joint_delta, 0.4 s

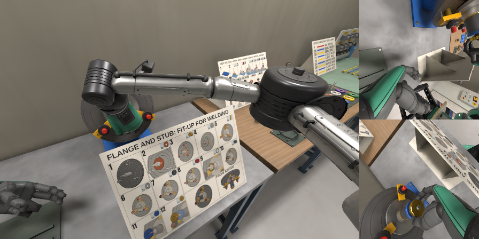R joints 93 10 -86 94 59 -91 -131, 523 83 253, 84 32 -43, -26 -45 -85, 42, tips 15 20 124, 24 76 125, 6 77 125, -9 40 61, -21 39 55. L joints -6 74 -6 97 136 -83 41, 324 276 163, -48 -88 6, -46 31 83, 75, tips 15 -2 124, 23 -92 126, 6 -91 125, -10 -40 66, -22 -39 60. Torso joints 339. Base. Head -10 36. Camera 105 -14 542, 77 -14 -62, -17 -99 1

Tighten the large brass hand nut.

R358613657552566685740485t502524494i498486497m500486496r500501496l500501497 L502498497498498499499501t500499500i500500500m500500500r500500500l500500500 T501 B500500500
